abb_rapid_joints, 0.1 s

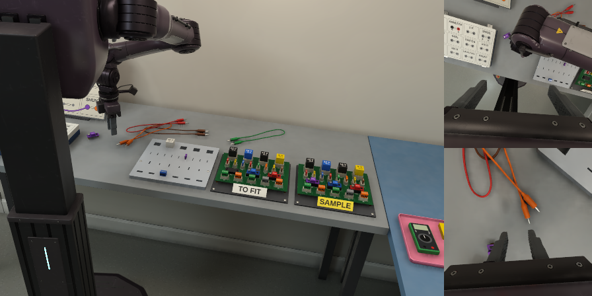R joints 66 24 -102 95 -70 -24 41, 378 -62 47, 0 0 -100, -89 -47 0, 36. L joints 154 4 -112 118 -40 47 -146, 304 -52 415, 0 0 -100, 0 -100 0, 110. Torso joints 875. Base. Camera -982 -421 824, 85 -3 -52, 0 -100 6
T_ROB_R: MoveAbsJ [65.8,23.9,-101.6,94.7,-70.2,-23.9,41.3], vmax, fine, tool0;
T_ROB_R: g_MoveTo 35.6;
T_ROB_L: MoveAbsJ [153.6,4.1,-111.9,118.4,-40.4,47.3,-146.4], vmax, fine, tool0;
T_ROB_L: g_MoveTo 110.0;
Set_torso [875.3];
Set_base [0.0,0.0,0.0];

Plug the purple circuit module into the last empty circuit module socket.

T_ROB_R: MoveAbsJ [66.4,14.1,-101.5,85.1,-70.7,-21.4,39.5], vmax, fine, tool0;
T_ROB_L: MoveAbsJ [153.3,4.1,-112.0,118.5,-40.3,46.9,-146.3], vmax, fine, tool0;
Set_torso [877.2];
Set_base [-0.1,0.0,0.0];
